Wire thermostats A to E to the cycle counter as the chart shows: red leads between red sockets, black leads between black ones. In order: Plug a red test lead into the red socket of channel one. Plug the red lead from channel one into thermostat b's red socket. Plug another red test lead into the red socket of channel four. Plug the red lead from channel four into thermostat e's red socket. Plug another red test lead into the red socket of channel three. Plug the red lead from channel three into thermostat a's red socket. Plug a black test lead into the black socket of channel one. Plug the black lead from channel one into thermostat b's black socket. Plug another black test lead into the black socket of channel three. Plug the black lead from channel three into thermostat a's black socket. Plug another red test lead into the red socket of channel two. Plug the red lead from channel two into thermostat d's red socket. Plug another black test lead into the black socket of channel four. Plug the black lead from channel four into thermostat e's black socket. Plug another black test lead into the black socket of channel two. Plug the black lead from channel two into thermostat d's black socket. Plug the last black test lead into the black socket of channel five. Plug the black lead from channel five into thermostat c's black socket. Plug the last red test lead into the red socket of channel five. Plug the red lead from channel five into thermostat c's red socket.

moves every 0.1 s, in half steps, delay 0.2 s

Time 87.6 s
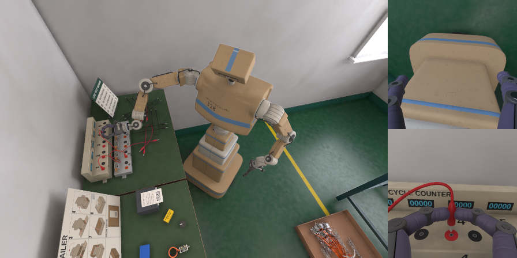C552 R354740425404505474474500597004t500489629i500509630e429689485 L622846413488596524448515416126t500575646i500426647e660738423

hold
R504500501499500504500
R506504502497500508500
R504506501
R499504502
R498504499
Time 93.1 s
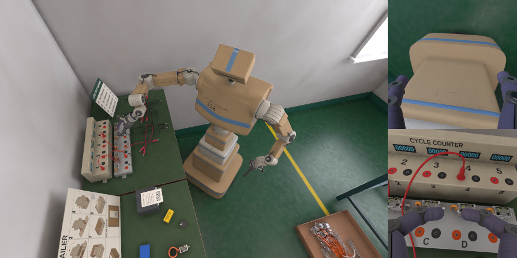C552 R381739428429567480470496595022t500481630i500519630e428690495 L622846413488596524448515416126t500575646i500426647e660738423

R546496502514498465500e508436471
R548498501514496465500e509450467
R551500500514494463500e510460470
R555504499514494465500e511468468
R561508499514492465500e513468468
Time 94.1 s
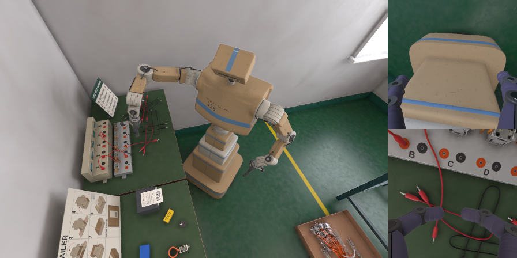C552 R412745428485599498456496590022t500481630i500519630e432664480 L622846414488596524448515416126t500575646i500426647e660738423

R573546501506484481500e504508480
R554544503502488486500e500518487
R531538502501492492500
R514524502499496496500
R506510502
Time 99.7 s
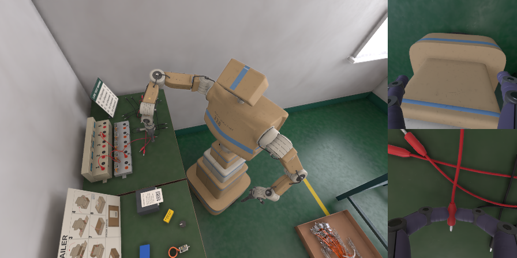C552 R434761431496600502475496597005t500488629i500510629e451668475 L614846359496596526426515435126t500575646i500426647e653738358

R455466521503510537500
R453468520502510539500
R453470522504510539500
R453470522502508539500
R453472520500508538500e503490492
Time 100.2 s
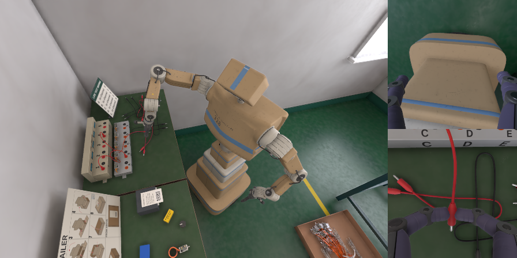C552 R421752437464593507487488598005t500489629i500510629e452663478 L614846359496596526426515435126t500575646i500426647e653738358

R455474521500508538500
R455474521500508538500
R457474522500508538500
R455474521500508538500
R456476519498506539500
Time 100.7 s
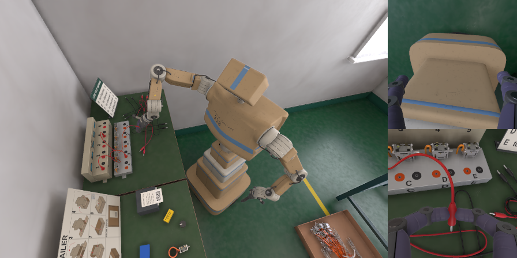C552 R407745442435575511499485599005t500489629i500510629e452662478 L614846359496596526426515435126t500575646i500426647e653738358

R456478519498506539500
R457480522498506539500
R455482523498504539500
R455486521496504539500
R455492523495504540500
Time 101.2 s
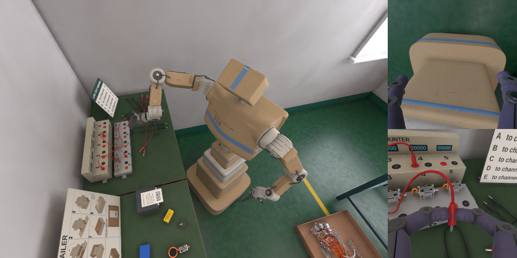C552 R394739448414548514510489599005t500489629i500510629e452665473 L614846359496596526426515435126t500575646i500426647e653738358

R455502521496502539500e493556483
R456520519496502539500e495578490
R462538519496502537500e497590495
R476558515497500528500e503584492
R491564510499500516500e508568490
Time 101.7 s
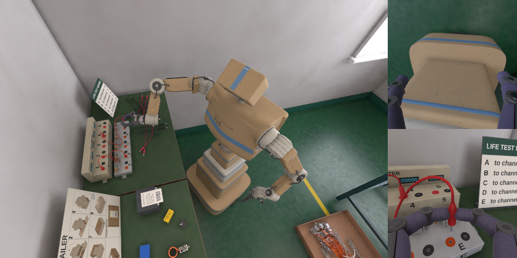C552 R381740453403516516516497599005t500489629i500510629e450678469 L614846359496596526426515435126t500575646i500426647e653738358

R498554506499500508500e508548490
R501538503e505528491
R504518501e503512492
hold
hold
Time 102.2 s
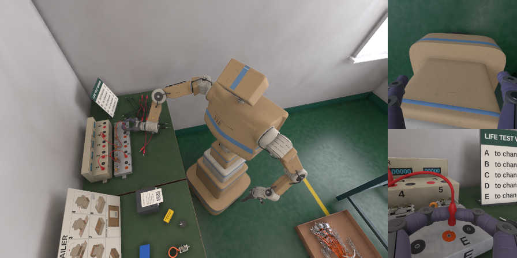C552 R378753455401505516516500599005t500489629i500510629e452695467 L614846359496596526426515435126t500575646i500426647e653738358

hold
hold
R501498498
R499500496
R501502498
R502502501
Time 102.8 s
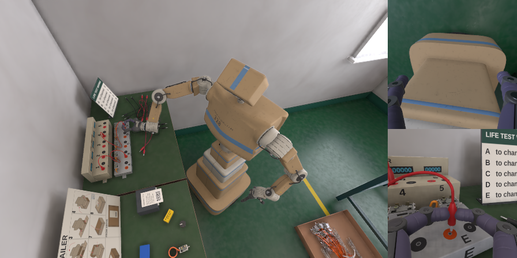C552 R378753454401505516516500599005t500489629i500510629e452695466 L614846359496596526426515435126t500575646i500426647e653738358

R499504502
R499504502
R499504502
R497504501
R500504500
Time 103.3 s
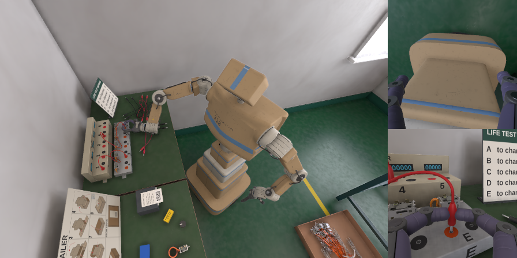C552 R378755454401505516516500599005t500489629i500510629e453696465 L614846359496596526426515435126t500575646i500426647e653738358

R504502501
R504500501
hold
hold
hold
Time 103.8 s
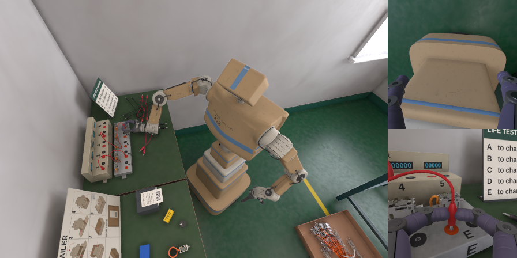C552 R378756454401505516516500599005t500489629i500510629e453697464 L614846359496596526426515435126t500575646i500426647e653738358

R502506501
R502514501
R501516503
R501514503
R502516501
R502514501
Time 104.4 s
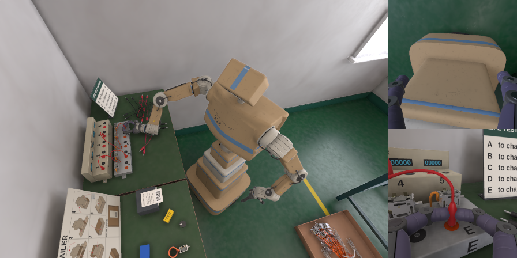C552 R378759454401505516516500599005t500489629i500510629e454699463 L614846359496596526426515435126t500575646i500426647e653738358

R501516503500500500500e503514503
R501516503e502512507
hold
R499514502
hold
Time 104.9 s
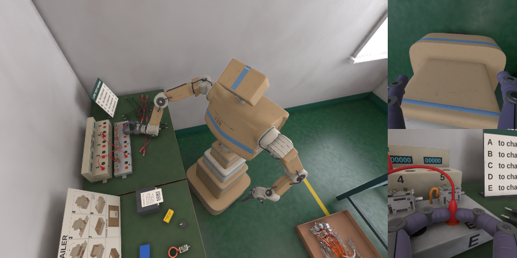C552 R378760454401504516516500599005t500490629i500510630e454701464 L614846359496596526426515435126t500575646i500426647e653738358

hold
R499502502
R499494502
R499492502
hold
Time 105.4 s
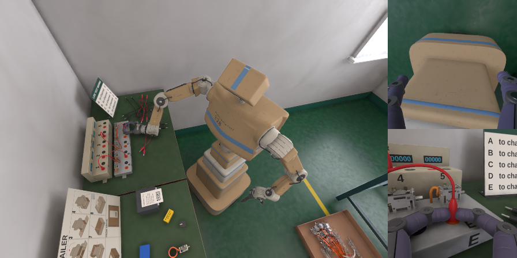C552 R378761454401505516516500599005t500490629i500511630e454701464 L614846359496596526426515435126t500575646i500426647e653738358

hold
Rt500507496i500487493
Rt500500499i500499500
Rt500498500i500502500
Rt500496500i500504500
Rt500492502i500507500
Rt500492502i500507500
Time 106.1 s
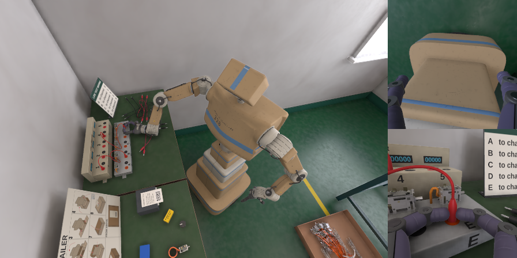C552 R378760454401505516516500599008t500488629i500512630e454700464 L614846359496596526426515435126t500575646i500426647e653738358

Rt500495501i500505500
Rt500499500i500502500
hold
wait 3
R504496499496500499500
R508496494489500494500
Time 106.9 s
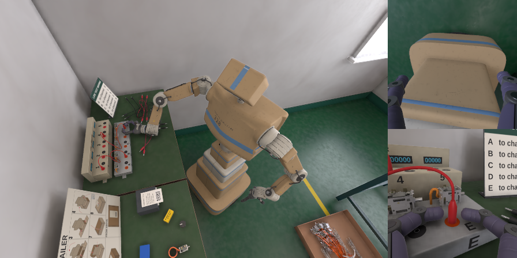C552 R378760454401505516516500599022t500481630i500519630e454700464 L614846359496596526426515435126t500575646i500426647e653738358

R514496490478500489500
R518494483469502486500
R521494482467504485500
R521494480468506483500
R521494480466506482500
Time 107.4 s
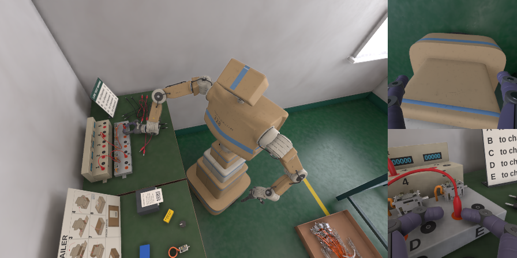C552 R381760451402516515518516597022t500481630i500519630e452696468 L614846359496596526426515435126t500575646i500426647e653738358

R519492481466506482500
R521492482466508482500
R521490480468510483500
R521490480468512481500
R521490480468512481500
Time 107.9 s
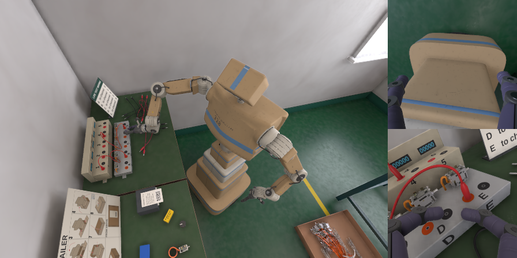C552 R386759445408536513529542586022t500481630i500519630e451691476 L614846359496596526426515435126t500575646i500426647e653738358

R521490482468514481500
R521488480470514482500
R521488480472516482500
R523488480470518482500
R523488480470518482500
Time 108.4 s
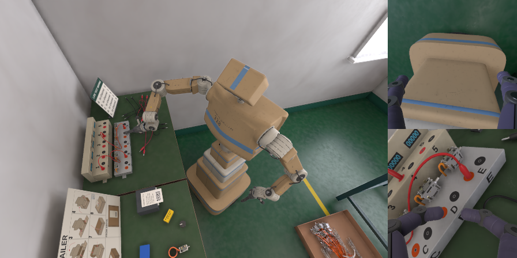C552 R392758439417555511547557567022t500481630i500519630e451691480 L614846359496596526426515435126t500575646i500426647e653738358

R521488480473518480500e497482491
R521490480473520480500e497470482
R521488480475522481500e495464484
R521488480475522479500e500466481
R521490480475522479500e498464487
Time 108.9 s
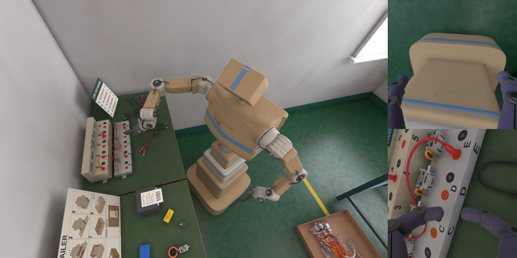C552 R398756434430571507567562540022t500481630i500519630e450687478 L614846359496596526426515435126t500575646i500426647e653738358

R523490480477522480500e501464484
R523490480477524480500e501464484
R521490480478524478500e502468486
R521490480480524479500e503470484
R523492480482526479500e504470480
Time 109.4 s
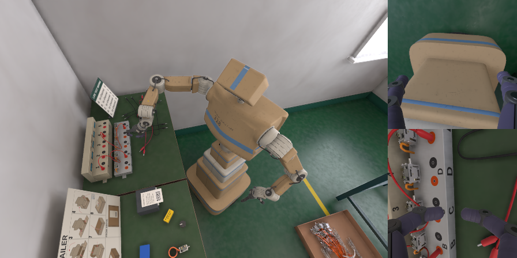C552 R404754428446584504584554511022t500481630i500519630e450677474 L614846359496596526426515435126t500575646i500426647e653738358

R523494480482526477500e504476480
R521494480482526477500
R521494482484528478500
R523496480486530479500
R523500480487528477500e504492474
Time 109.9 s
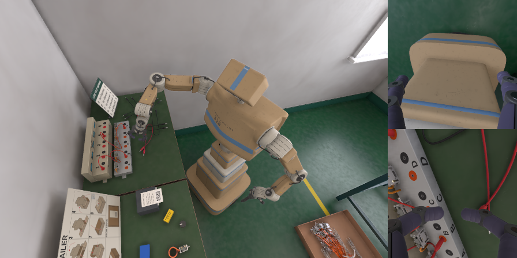C552 R410753422464593499592535481022t500481630i500519630e451671470 L614846359496596526426515435126t500575646i500426647e653738358

R523502482487528477500e506484477
R521502482489528477500e505492478
R518508483490528478500
R516512484494524481500
R514514490495520484500
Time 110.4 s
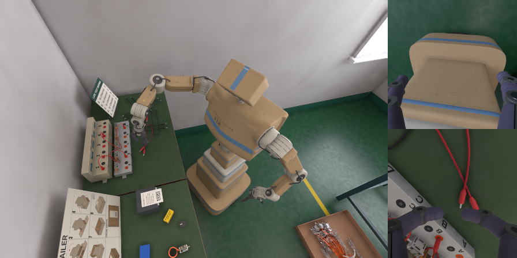C552 R416755416484599495588512453022t500481630i500519630e452669465 L614846359496596526426515435126t500575646i500426647e653738358

R511516493496514488500
R507514498496508492500
hold
hold
hold
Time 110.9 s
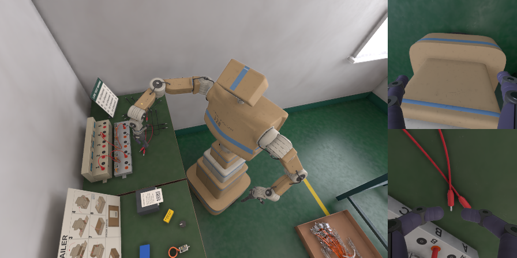C552 R419759413495600493581500441022t500481630i500519630e452673460 L614846359496596526426515435126t500575646i500426647e653738358

R494510504499494502500
R488524504502490501500
R488530504500490500500
R493528502499492502500
R499526504
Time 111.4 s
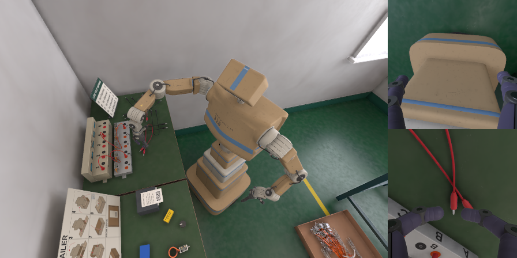C552 R417762414496600493584500445022t500481630i500519630e452675459 L614846359496596526426515435126t500575646i500426647e653738358

R501522503
R501516503
R499510502
R494506504
R489504509
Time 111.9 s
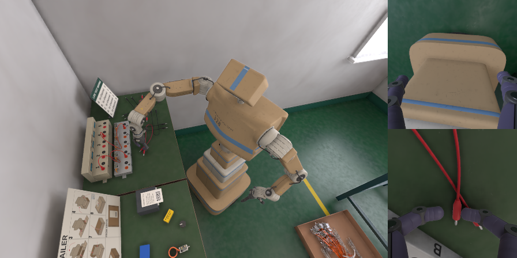C552 R416769414495600493585500448022t500481630i500519630e452680458 L614846359496596526426515435126t500575646i500426647e653738358

R486504510
R488502511
R489500509i500500501
R491502510
R496504505
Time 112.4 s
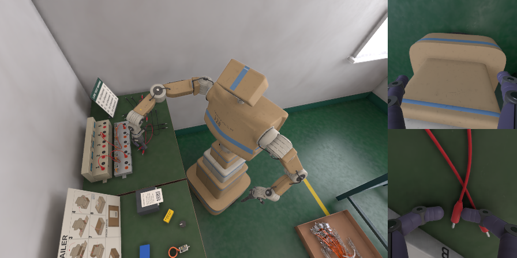C552 R413771416495600493585500448022t500481630i500519630e453681457 L614846359496596526426515435126t500575646i500426647e653738358

R499504504i500499500
R502504501
R502502501
hold
Ri500500501
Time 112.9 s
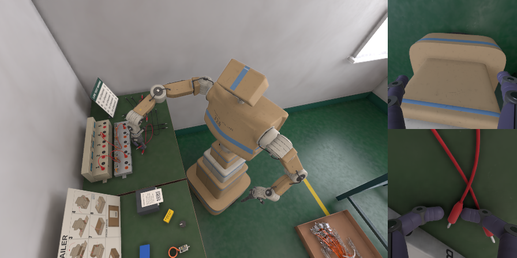C552 R412771417495600492585500448021t500481630i500518630e453682457 L614846359496596526426515435126t500575646i500426647e653738358

hold
R502502501t500505500i500495500
R502504501
hold
Rt500503501i500496501
Ri500496501
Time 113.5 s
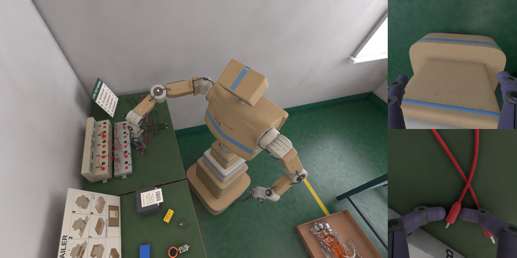C552 R412772417495600492585500448013t500485630i500514630e453682457 L614846359496596526426515435126t500575646i500426647e653738358

Rt500500501i500501501
R504504501t500501499i500497499
Rt500503498i500494497
Rt500505498i500491496
hold
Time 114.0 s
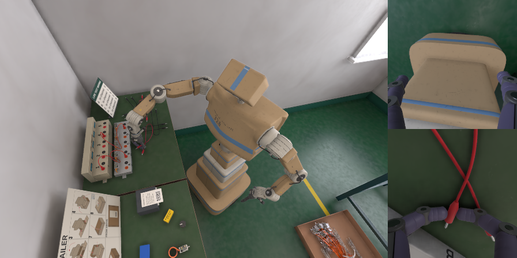C552 R412772417495600493585500447010t500486630i500512630e453682457 L614846359496596526426515435126t500575646i500426647e653738358

R503498503
R504490501
R503474503499498502500
R503444505498492506500
R504426506499486508500
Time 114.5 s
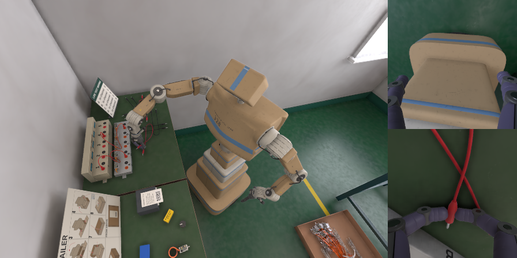C552 R412771417495600493585500448007t500487629i500510629e453682457 L614846359496596526426515435126t500575646i500426647e653738358

R505426510501484509500
R505444510499488508500
R504472506499494504500
hold
hold
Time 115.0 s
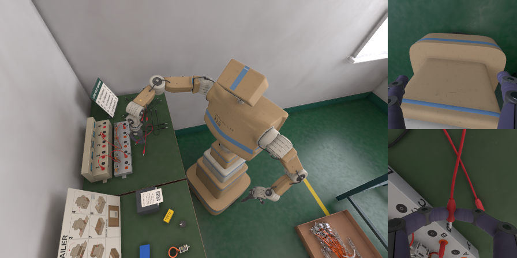C552 R412756418489599491590506457006t500487629i500510630e451671466 L614846359496596526426515435126t500575646i500426647e653738358

hold
R503474505501494504500t500506497i500491495
R505448510501486509500t500511494i500484490
R508424515499480515500t500515491i500478485
R508410520501476517500e510442541
